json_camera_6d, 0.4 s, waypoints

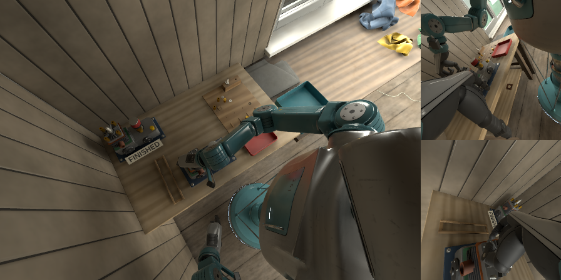R -83 113 816, 1 34 94, -98 -20 9, 3, tips 17 33 106, 18 59 107, 6 44 65. L 19 349 744, 3 35 94, -5 94 -35, 64, tips 15 7 124, 15 -100 125, 7 -44 75. Base. Camera 993, -3 -35 -94
{"right": {"position": [-0.083, 0.113, 0.816], "rotation": [-0.216, 0.918, -0.333, -0.976, -0.198, 0.088], "gripper": 0.003, "thumb": [0.017, 0.033, 0.106], "index": [0.018, 0.059, 0.107], "middle": [0.006, 0.044, 0.065]}, "left": {"position": [0.019, 0.349, 0.744], "rotation": [0.998, 0.040, -0.046, -0.053, 0.937, -0.346], "gripper": 0.064, "thumb": [0.015, 0.007, 0.124], "index": [0.015, -0.100, 0.125], "middle": [0.007, -0.044, 0.075]}, "base": [0.000, 0.000, 0.000]}

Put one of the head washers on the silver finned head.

{"right": {"position": [-0.083, 0.115, 0.824], "rotation": [-0.217, 0.918, -0.331, -0.976, -0.200, 0.085], "gripper": 0.000, "thumb": [0.017, 0.036, 0.105], "index": [0.019, 0.055, 0.105], "middle": [0.006, 0.044, 0.065]}, "left": {"position": [0.019, 0.349, 0.744], "rotation": [0.998, 0.040, -0.046, -0.053, 0.937, -0.346], "gripper": 0.065, "thumb": [0.015, 0.007, 0.124], "index": [0.015, -0.101, 0.125], "middle": [0.007, -0.044, 0.075]}, "base": [0.000, 0.000, 0.000]}
